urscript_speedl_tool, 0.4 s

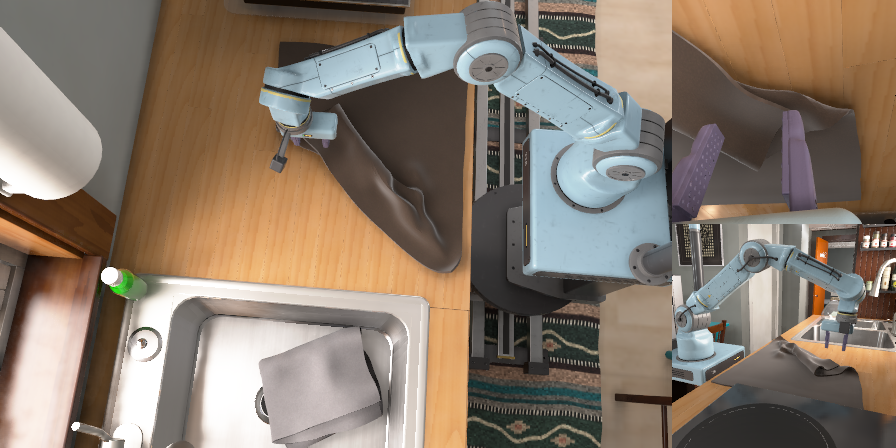R -75 1062 477, 5 100 -2, -99 5 9, 47. Base. Camera 2057, 0 96 27, 100 0 0

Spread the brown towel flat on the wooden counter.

speedl(in_tool([-0.013, 0.017, 0.000, 0.03, 0.01, 0.14]), a=5)
rq_move(90)
set_base([0.000, 0.000, 0.000])
